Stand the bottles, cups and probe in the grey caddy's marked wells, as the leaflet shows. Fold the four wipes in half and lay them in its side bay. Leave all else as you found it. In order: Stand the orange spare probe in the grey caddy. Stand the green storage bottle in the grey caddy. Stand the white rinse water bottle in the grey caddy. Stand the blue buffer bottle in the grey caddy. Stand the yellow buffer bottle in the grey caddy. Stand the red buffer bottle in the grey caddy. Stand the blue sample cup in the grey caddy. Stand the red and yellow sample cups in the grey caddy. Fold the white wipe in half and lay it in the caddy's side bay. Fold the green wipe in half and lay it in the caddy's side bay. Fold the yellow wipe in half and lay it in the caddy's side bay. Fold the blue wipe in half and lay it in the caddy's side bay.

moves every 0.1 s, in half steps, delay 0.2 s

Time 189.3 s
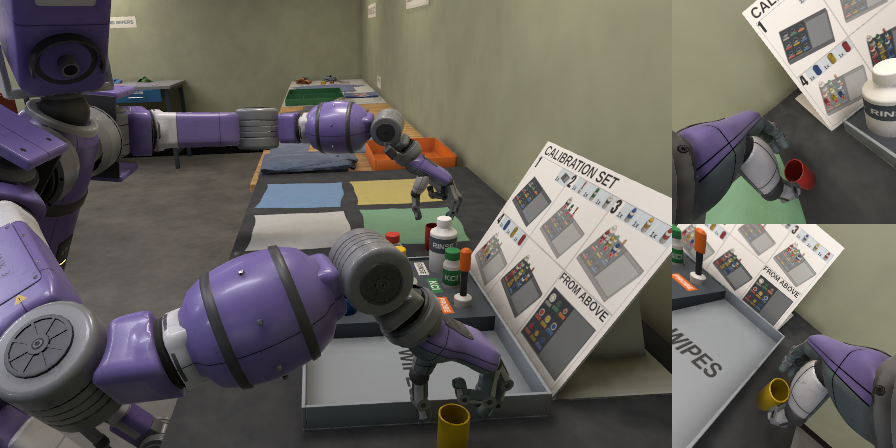C521 R532603369499600500598501518054t515512624i524581625m506581626r490540566e437569347 L553599520500600500400500505053t515487624i524419626m506419625r490460566e456550534

R500508500 L500522500
L500512500
L500504500
L500502500
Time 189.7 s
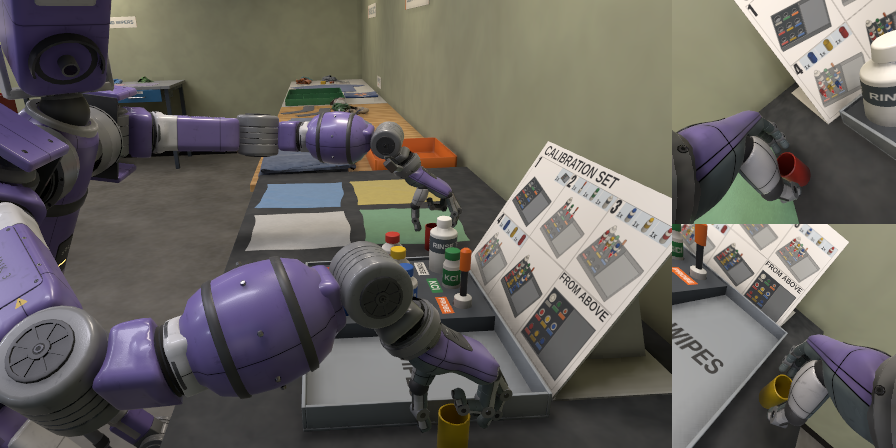C521 R532606369499600500598501518054t515512624i524581625m506581626r490540566e437570347 L553606520500600500400500505053t515487624i524419626m506419625r490460566e456553534

R500502500
hold
hold
hold
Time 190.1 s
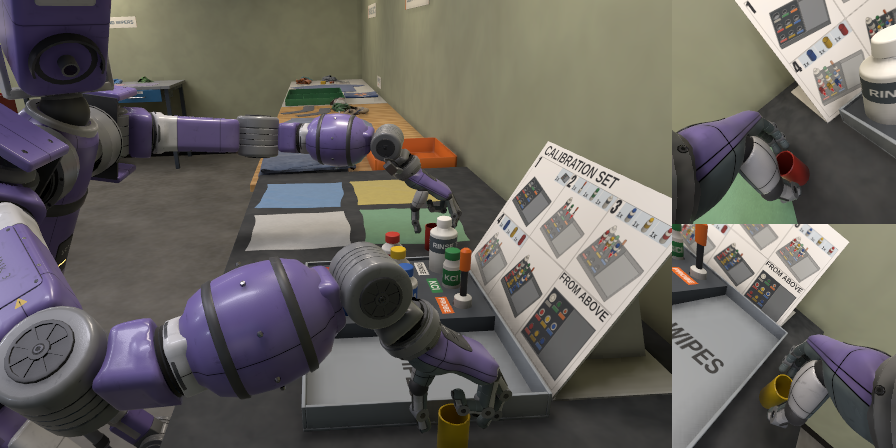C521 R531606369499600500598501518054t515512624i524581625m506581626r490540566e437571347 L553606520500600500400500505053t515487624i524419626m506419625r490460566e456554534

Rt500506500i500495500m500495499 Lt500494500i500505500m500505500
Rm500495499
Rt500506500i500495500m500495500 Li500505500m500505500
Rt500504500i500495500m500496500 Lt500496500i500506500m500505500
Rt500503500m500496500 Lt500496500i500506500m500505500
